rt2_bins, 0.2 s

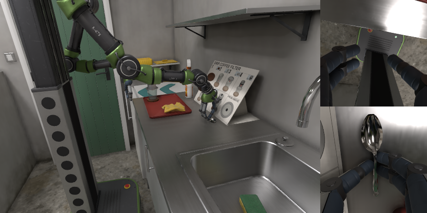R 682 -162 17, -1 0 -100, -97 -23 1, 2, tips 0 -8 146, 12 11 147, -12 11 147. L 263 130 83, 0 0 -100, 17 -99 0, 40, tips 0 29 146, 12 -28 147, -12 -28 147. Base. Camera 306 -1042 453, 12 92 -36, 99 -15 -6

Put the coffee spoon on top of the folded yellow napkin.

0 128 128 130 128 128 128 255 128 128 128 128 128 128 128 128 128 128 128 128 128 128 128 174 128 128 128 128 128 128 128 128 128 128 128 128
